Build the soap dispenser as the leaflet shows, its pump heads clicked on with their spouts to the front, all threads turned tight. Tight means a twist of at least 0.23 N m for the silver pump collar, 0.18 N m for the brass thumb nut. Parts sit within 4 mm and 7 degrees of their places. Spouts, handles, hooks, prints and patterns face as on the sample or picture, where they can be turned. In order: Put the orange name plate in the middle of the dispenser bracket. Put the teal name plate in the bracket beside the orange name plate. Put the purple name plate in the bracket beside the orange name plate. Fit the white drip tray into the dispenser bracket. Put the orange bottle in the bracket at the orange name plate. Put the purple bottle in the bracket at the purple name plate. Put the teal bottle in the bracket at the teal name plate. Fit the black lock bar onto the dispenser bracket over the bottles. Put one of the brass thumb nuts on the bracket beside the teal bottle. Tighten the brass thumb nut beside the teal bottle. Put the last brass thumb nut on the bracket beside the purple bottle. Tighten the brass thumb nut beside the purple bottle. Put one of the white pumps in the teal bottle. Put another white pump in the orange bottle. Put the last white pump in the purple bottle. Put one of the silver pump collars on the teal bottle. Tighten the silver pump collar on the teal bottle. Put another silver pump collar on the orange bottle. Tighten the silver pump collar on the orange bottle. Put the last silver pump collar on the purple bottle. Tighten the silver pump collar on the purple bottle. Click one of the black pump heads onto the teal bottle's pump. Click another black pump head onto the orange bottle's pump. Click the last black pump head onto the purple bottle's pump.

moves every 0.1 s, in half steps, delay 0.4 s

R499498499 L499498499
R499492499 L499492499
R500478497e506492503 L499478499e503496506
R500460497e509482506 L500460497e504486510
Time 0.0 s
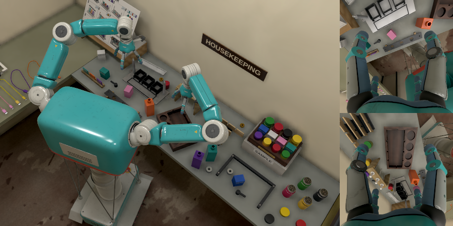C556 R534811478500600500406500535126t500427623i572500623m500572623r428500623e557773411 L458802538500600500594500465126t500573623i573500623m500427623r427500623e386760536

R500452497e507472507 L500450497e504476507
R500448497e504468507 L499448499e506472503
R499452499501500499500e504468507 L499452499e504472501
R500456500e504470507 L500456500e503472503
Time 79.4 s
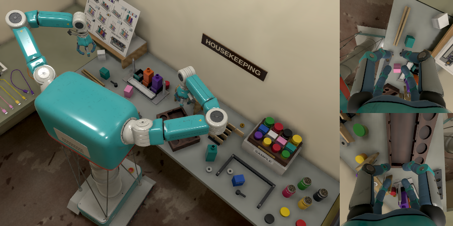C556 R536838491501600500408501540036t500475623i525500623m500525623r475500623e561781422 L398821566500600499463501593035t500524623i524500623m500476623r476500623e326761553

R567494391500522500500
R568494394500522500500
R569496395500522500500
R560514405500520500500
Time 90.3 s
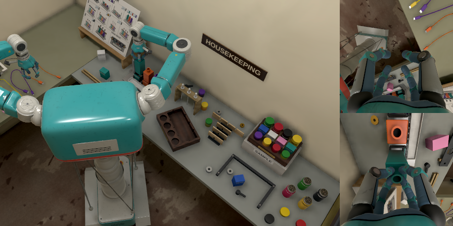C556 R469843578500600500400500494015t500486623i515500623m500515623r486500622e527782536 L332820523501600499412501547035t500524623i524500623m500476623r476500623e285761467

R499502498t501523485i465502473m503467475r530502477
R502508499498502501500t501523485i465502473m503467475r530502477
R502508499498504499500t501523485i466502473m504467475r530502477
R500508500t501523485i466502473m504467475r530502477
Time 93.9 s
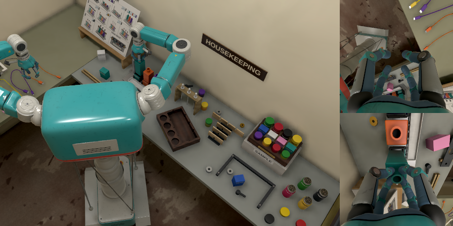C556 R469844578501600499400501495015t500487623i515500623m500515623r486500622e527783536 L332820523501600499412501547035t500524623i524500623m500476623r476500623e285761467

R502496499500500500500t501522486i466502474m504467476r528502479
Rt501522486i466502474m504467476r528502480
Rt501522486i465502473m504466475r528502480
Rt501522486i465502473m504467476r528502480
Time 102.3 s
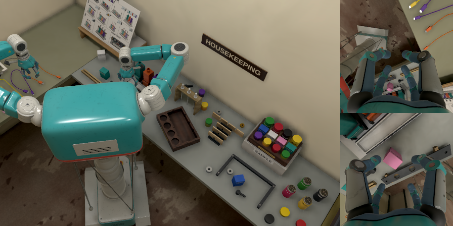C556 R451856537499600498462498408080t500453623i547500623m500546623r454500623e523791538 L332820523501600499412501548035t500524623i524500623m500476623r476500623e285761467

R486544469500478500500
R492540479500490500500
R497534489500496500500
R498526494
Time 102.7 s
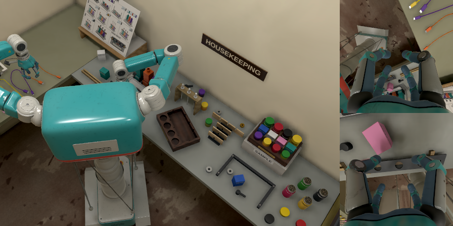C556 R445866524499600499499499400080t500453623i547500623m500546623r453500623e515798540 L332820523501600499412501547035t500524623i524500623m500476623r476500623e285761467

R498514499
hold
hold
hold
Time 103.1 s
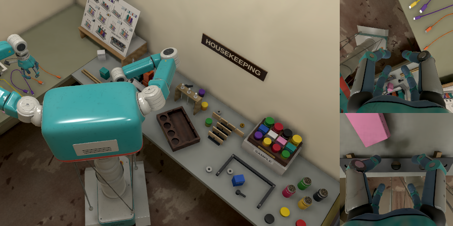C556 R444874521499600499504499400080t500453623i547500623m500546623r453500623e513804540 L332820523501600499412501548035t500524623i524500623m500476623r476500623e285761467

R502514499502500501500
R502532499
R501538498
R499534498
R500518500
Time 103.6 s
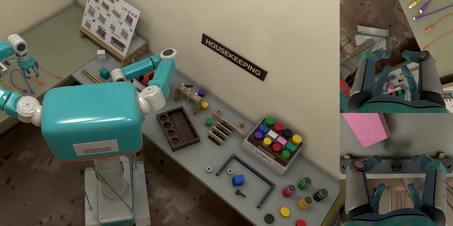C556 R444875521499600499504499400080t500453623i547500623m500546623r453500623e513805540 L332820523501600499412501548035t500524623i524500623m500476623r476500623e285761467

hold
hold
Rt500504500i496500500m500496500r504500500
R499498498t500505500i495500500m500495500r505500500
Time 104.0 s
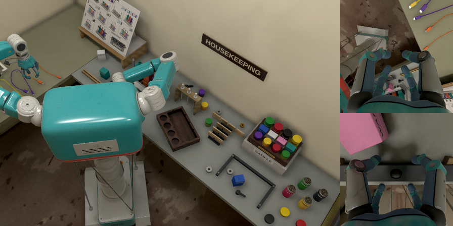C556 R444883521499600500504500400080t500453623i547500623m500546623r453500623e512810539 L332821523501600499412501548035t500524623i524500623m500476623r476500623e285761467

R499500498t500505500i495500500
Rt500505500i495500500m500495500r505500500
Rt500505500i495500500m500495500r505500500
Rt500505500i495500500m500495500r505500500
Rt500505500i495500500m500495500r505500500
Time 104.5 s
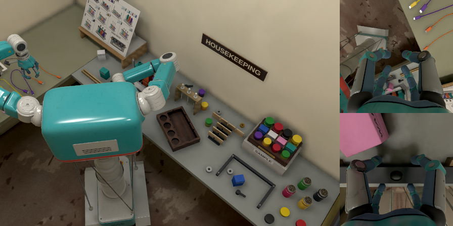C556 R444883521499600500504500400072t500457623i543500623m500543623r457500623e512810539 L332820523501600499412501548035t500524623i524500623m500476623r476500623e285761467

Rt500505500i495500500m500495500r505500500
Rt500505500i495500500m500495500r505500500
Rt500505499i494500499m500493499r507500499
Rt500513496i482500495m500481494r519500494
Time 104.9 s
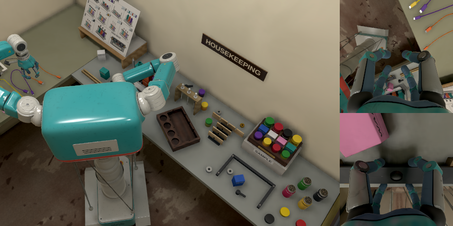C556 R444884521499600500504500400060t500464624i537500623m500537624r463500624e512810539 L332820523501600499412501548035t500524623i524500623m500476623r476500623e285761467

Rt500520493i472500490m500471489r529500489
Rt500521492i470500488m500470487r530500487
Rt500522492i471500488m500473489r528500489
Rt500513495i482500492m500485494r515500494
Rt500508498i489500496m500492499r508500499
Rt500506499i490500497m500493499r508500498
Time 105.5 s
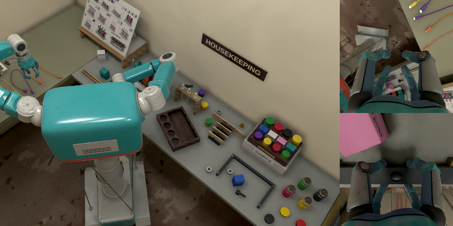C556 R444884521499600500504500400024t500479619i519500618m500516617r483500617e512810539 L332820523501600499412501548035t500524623i524500623m500476623r476500623e285761467

Ri493500497m500494498r507500497
Rt500500499i499500498m500498498r502500498
Rt500498499i502500499m500501498r499500498
Rt500496500i504500500m500503499r497500499
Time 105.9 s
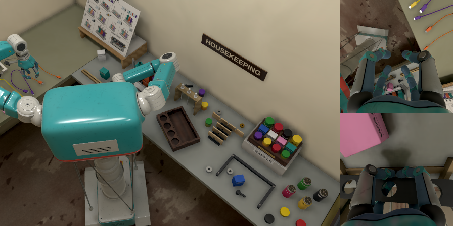C556 R444884521499600500504500400004t500489616i508500615m500506615r492500615e512810539 L332820523501600499412501548035t500524623i524500623m500476623r476500623e285761467

Rt500496500i504500500m500504500r496500500
Rt500495500i505500500m500504500r496500500
Rt500483504i520500505m500519506r482500506
Rt500473506i536500506m500531508r470500508
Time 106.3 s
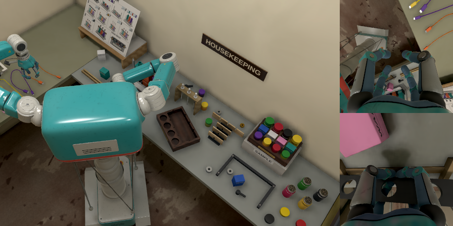C556 R444884521499600500504500400007t500487616i510500615m500508614r491500614e512810539 L332820523501600499412501548035t500524623i524500623m500476623r476500623e285761467

Rt500474506i541500505m500531508r466500508
Rt500483503i525500503m500524504r476500504
Rt500492501i507500501r485500501
Ri497500500m500506500r495500500
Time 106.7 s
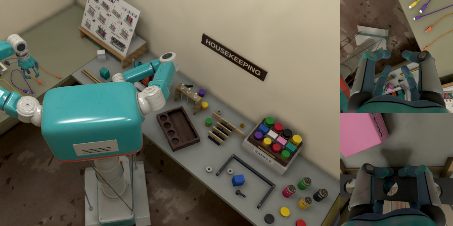C556 R444884521499600500504500400028t500477618i521500618m500518617r482500617e512810539 L332820523501600499412501548035t500524623i524500623m500476623r476500623e285761467

R502494499t500498500r499500500
R502478499i497500500
R499464498
R499458498
